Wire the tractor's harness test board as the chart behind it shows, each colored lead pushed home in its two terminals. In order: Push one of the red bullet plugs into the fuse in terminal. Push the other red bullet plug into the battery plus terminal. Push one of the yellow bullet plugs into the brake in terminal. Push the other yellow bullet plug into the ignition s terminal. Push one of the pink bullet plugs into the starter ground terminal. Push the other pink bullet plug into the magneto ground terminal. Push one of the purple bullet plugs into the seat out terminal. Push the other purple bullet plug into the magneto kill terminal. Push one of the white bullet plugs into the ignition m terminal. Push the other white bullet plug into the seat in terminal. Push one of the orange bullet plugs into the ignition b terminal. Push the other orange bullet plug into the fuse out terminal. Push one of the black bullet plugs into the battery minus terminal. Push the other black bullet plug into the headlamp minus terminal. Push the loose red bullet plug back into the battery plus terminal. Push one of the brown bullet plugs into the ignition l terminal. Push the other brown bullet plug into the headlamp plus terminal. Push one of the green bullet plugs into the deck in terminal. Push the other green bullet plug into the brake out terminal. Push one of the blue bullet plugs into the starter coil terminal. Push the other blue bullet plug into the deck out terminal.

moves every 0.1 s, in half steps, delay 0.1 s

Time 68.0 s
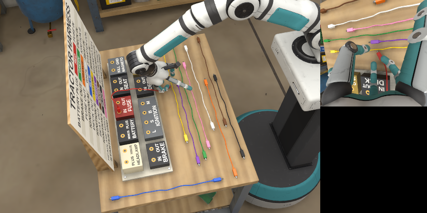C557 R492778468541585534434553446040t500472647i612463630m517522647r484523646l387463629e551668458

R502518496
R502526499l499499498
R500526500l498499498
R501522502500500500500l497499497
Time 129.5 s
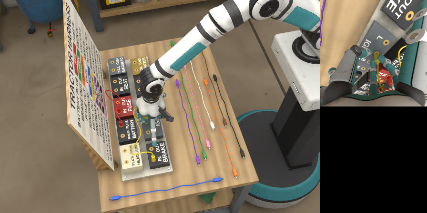C557 R475775418491600502402491516019t500483646i613463629m511514646r489514646l388464630e562656444

Rm483495493
R502504503
hold
R503506501m482495493
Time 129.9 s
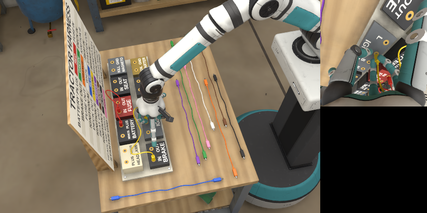C557 R475775418491600502402490516019t500483646i613463629m511514646r489514646l388464630e562656444

hold
R502506503r518497493
R502506503
Rm482496492
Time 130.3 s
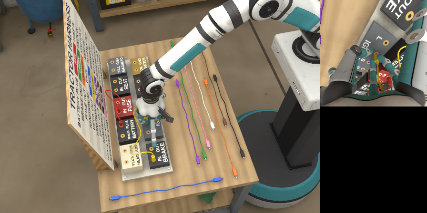C557 R475775418490600502402490516019t500483646i613463629m511514647r489514646l388464630e561656444

hold
Rr519498493
Rm482497492
hold
R502508503
hold
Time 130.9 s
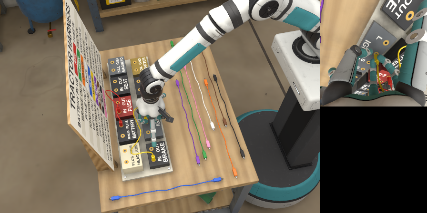C557 R475776418490600502402490516019t500483646i613463629m511514646r489514646l388464630e561656444

R504510502
R504512502r520498493
R502514503r520499493
R502514503m482498493
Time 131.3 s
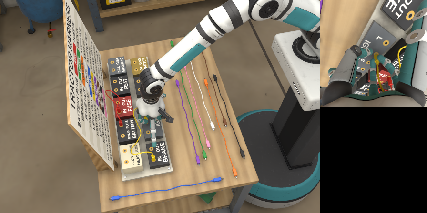C557 R475776418490599502402490516019t500483646i613463629m511513646r489513646l388464630e561657444

R504514502
hold
R507516503
hold
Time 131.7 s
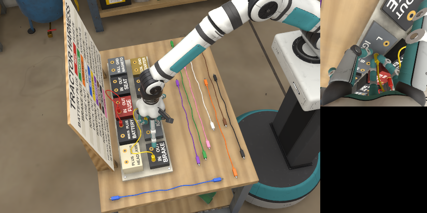C557 R475777418490599502402490516019t500483646i613463629m511514646r489513646l388464630e561657444

Rm481498494r520500494
hold
Rm481498494
Rr521500493
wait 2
R504502502m480499492
R504494502
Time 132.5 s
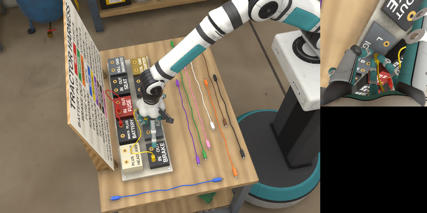C557 R475777418490600502402490516020t500483646i613463629m511514647r489514647l388464630e561657444

R504492502
R502492503
hold
R501492502m479496491
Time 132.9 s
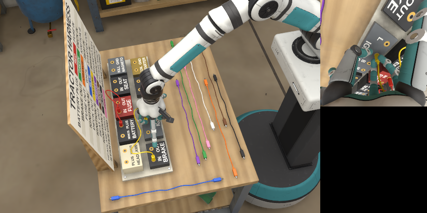C557 R476776418491600502402491516021t500483646i613463629m512516648r489516648l388464630e561656444

Rr521497491
Rm479495490
Rt500498501m480496490r520498491
R508500502t500494501m482499490r517501491
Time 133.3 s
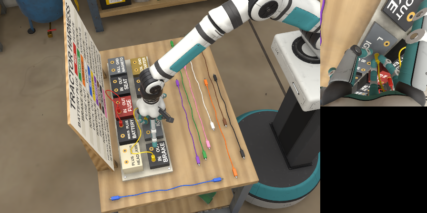C557 R475776418491600502402491516022t500483646i613463629m512516648r489516648l388464630e561656444

R514506500t500491500m485503490r515504491
R516506502t500489500m488506491r512508491
R513504501t500489500m491508492r508509492
R511502502t500489500m494509494r505511494
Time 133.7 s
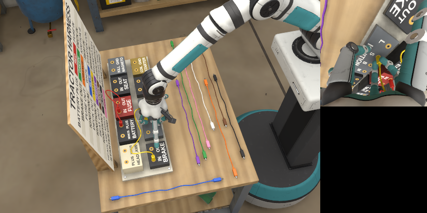C557 R478777417491600502402491516041t500471647i613463629m512525644r489525644l388464630e562656444

R511500502t500491500m495510495r504512495
R509498503m498507498r501508498
R508496502m499504499r499505500
R508496502m500501501r498502502
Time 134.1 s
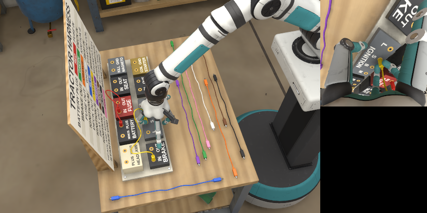C557 R480778417491600502402491516060t500462647i613463629m513535642r487536642l388464630e563655444

R508498502m501500502r497501503
R510500500m502499502r497500503
R510500500m502498502r494496503
R508500502m506497503r493494503
